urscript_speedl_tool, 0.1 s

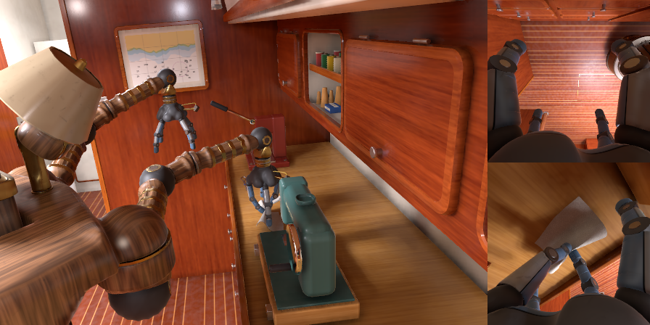R 30 675 1337, 0 100 0, -100 0 -5, 0, tips 0 -5 181, 116 0 176, 0 13 180, -124 0 174. L -341 470 1639, 0 100 0, 76 0 -65, 195, tips 0 110 179, 110 0 179, 0 -110 179, -110 0 179. Camera 1618, -3 34 94, 100 8 0

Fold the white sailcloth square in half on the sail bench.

speedl(in_tool([-0.007, -0.082, 0.056, 0.00, 0.00, 0.00]), a=5) # right
rq_move(254) # right
set_thumb([0.000, 0.000, 0.000]) # right
set_index([0.000, 0.000, 0.000]) # right
set_middle([0.000, 0.000, 0.000]) # right
set_ring([0.000, 0.000, 0.000]) # right
speedl(in_tool([0.004, 0.002, 0.002, 0.00, 0.00, 0.00]), a=5) # left
rq_move(0) # left
set_thumb([0.000, 0.000, 0.000]) # left
set_index([0.000, 0.000, 0.000]) # left
set_middle([0.000, 0.000, 0.000]) # left
set_ring([0.000, 0.000, 0.000]) # left
